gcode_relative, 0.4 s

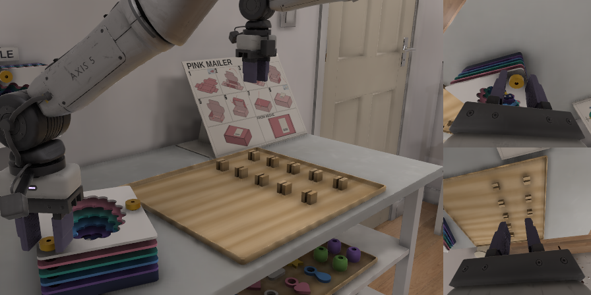R 67 -280 245, 0 0 -100, -21 -98 -1, 30. L 8 370 99, 0 0 -100, 86 52 0, 36. Base. Camera -508 675 400, 55 -78 -29, -81 -58 0

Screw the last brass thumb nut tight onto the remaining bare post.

T2 G91 G1 X-0.5 Y-0.6 Z-0.7 A0.1 B0.3 C33.1 S0.2
